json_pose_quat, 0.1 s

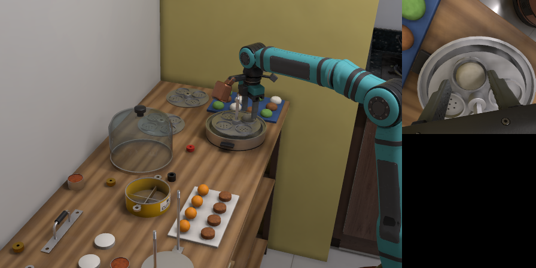R 539 -523 91, 0 0 -100, -50 87 0, 57. Camera 660 1252 1019, 3 -86 -50, -100 -5 3
{"arm": {"position": [0.539, -0.523, 0.091], "rotation": [0.002, 0.257, -0.966, 0.002], "gripper": 0.057}}

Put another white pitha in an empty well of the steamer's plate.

{"arm": {"position": [0.518, -0.563, 0.125], "rotation": [0.019, 0.257, -0.966, 0.005]}}
